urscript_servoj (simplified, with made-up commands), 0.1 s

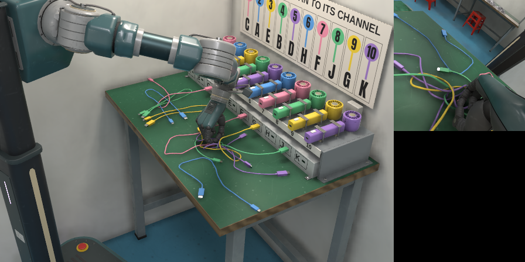R joints 72 54 -107 83 -84 87 37, 410 -334 6, 7 -14 -99, -99 10 -9, 0, tips 17 40 105, 20 49 107, 7 45 63, -10 43 56, -22 42 51. Torso joints 757. Base. Camera -606 -1108 892, 64 54 -55, 64 -76 0
servoj([1.2491, 0.9374, -1.8683, 1.4408, -1.4625, 1.5204, 0.6521])
rq_move(255)
set_thumb([0.017, 0.040, 0.105])
set_index([0.020, 0.049, 0.107])
set_middle([0.007, 0.045, 0.063])
set_ring([-0.010, 0.043, 0.056])
set_little([-0.022, 0.042, 0.051])
set_torso([0.757])
set_base([0.000, 0.000, 0.0000])

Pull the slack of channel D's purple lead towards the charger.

rq_move(251)
set_thumb([0.017, 0.030, 0.107])
set_index([0.018, 0.064, 0.108])
set_middle([0.007, 0.044, 0.072])
set_ring([-0.010, 0.041, 0.061])
set_little([-0.021, 0.039, 0.057])
set_base([0.000, 0.000, -0.0002])
